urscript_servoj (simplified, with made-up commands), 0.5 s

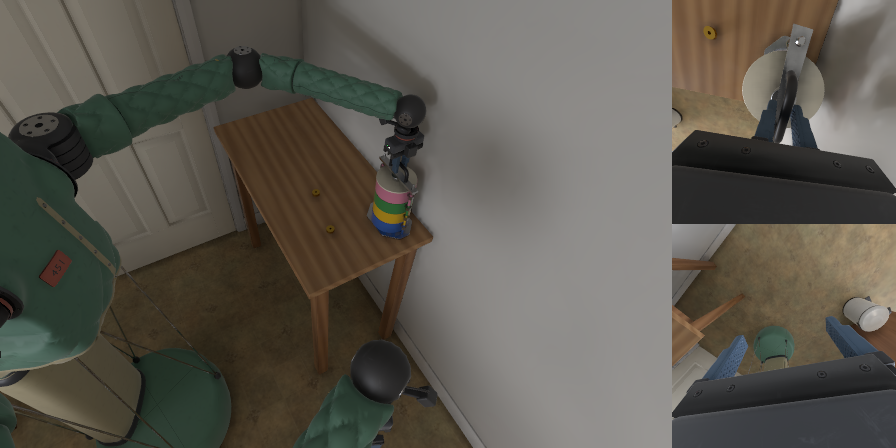R joints 81 55 -75 107 -93 99 -129, 760 -308 326, 0 0 -100, 0 -100 0, 110. L joints 88 46 -90 74 88 -88 143, 945 410 260, 1 1 -100, 90 43 1, 21. Torso joints 819. Base. Camera 672 -508 1129, 5 63 -78, 100 -6 2
right: servoj([1.4168, 0.9651, -1.3082, 1.8652, -1.6228, 1.7206, -2.2576])
right: rq_move(0)
left: servoj([1.5333, 0.8078, -1.5676, 1.2911, 1.5374, -1.5290, 2.5013])
left: rq_move(206)
set_torso([0.819])
set_base([0.000, 0.000, 0.0000])

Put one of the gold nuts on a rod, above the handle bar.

left: servoj([1.5440, 0.8114, -1.5603, 1.2986, 1.5401, -1.5458, 2.5048])
left: rq_move(178)
set_base([0.000, 0.000, -0.0002])
